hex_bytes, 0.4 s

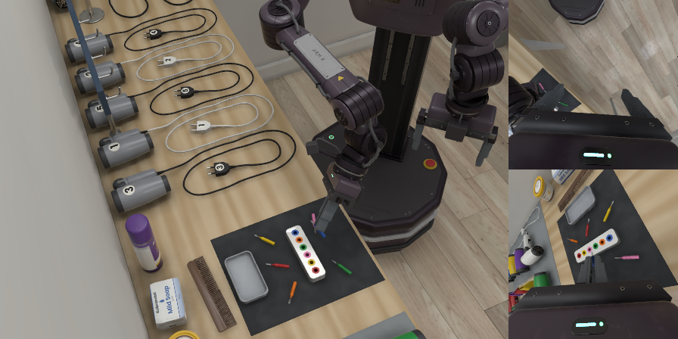R 96 995 633, -42 76 -50, -6 52 85, 5. L 338 842 696, 0 100 0, 92 0 -38, 110. Camera 1064, -3 79 62, 100 4 0

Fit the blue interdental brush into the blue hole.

8F688F8628A6A082F2FFF800800800800800800000
